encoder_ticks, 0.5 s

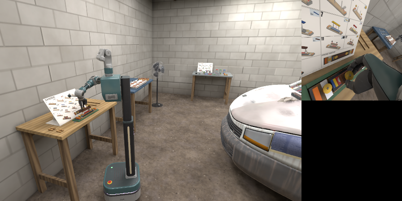R joints 76 53 -98 127 59 -115 159, 394 -228 111, 0 0 -100, 11 -99 0, 22, tips 15 28 124, 24 67 126, 6 64 125, -10 41 56, -21 42 51. Torso joints 784. Base. Camera -141 1486 768, -12 -94 -33, -99 12 0
2913,2648,934,3494,2715,739,3852,22,15,28,124,24,67,126,6,64,125,-10,41,56,-21,42,51,784,0,0,2048

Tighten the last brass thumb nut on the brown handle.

2978,2869,796,3646,2385,1114,3246,29,15,25,124,24,70,126,6,68,125,-10,41,58,-21,41,52,784,0,0,2048
